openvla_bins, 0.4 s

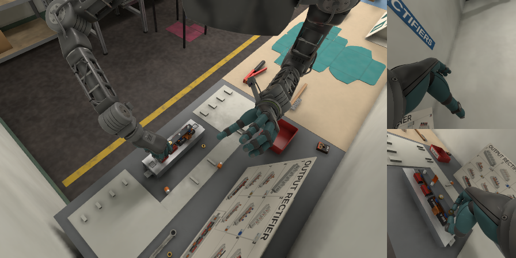R -127 90 837, -2 59 81, 98 17 -10, 7, tips 18 32 106, 18 65 108, 6 43 74, -10 40 66. L 83 20 495, -82 52 -21, -29 -7 96, 96, tips 15 12 123, 21 -106 124, 4 -106 125, -13 -107 122. Base. Camera 805, 3 -58 -81

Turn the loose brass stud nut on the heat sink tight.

145 121 134 128 128 128 16 128 128 128 128 128 128 128 128 128 128 128 128 128 128 128 128 128 128 255 128 128 128 128 128 128 128 128 128 128 128 128 128 128 128
